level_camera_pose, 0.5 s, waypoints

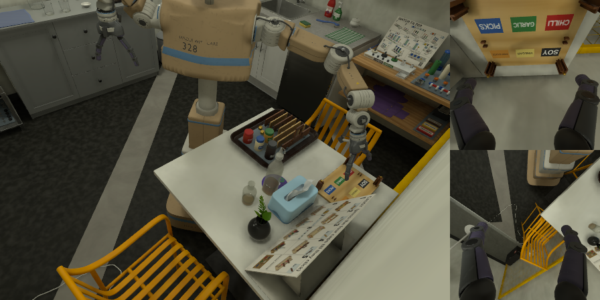R -368 541 967, 0 100 0, 99 0 -17, 126, tips 0 -74 146, 0 74 147. L 619 862 756, 28 90 -33, 76 1 65, 126, tips 0 91 135, 0 -90 136. Base. Camera 1947, 5 72 69, 100 -6 0
R408635492500600500599500483126t500500500i500500500 L655715439528590467576501565126t500500500i500500500 B500500500

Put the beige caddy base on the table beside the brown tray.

L657726440528590467575501566126t500499500
